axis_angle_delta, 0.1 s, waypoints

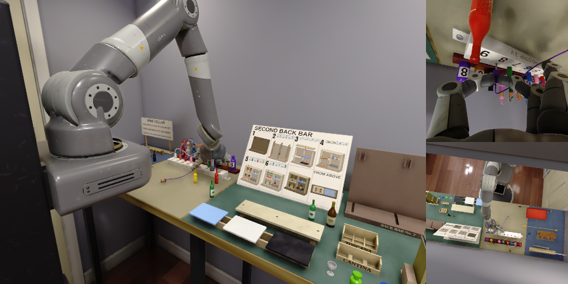R 639 143 923, 58 42 -70, -59 81 0, 5, tips 0 -17 159, 30 100 174, 0 11 160, -30 94 177. Base. Camera -106 -501 1275, 73 64 -25, 66 -75 1

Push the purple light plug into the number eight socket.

position: -0.1 0.0 -0.9; rotation: 0.09 -0.42 -0.90 0.1; gripper: 0.0; thumb: 0.0 0.6 -0.4; index: 0.0 -0.5 0.1; middle: 0.0 -1.1 -0.7; ring: 0.0 0.1 0.0
base: 0.0 0.0 0.0
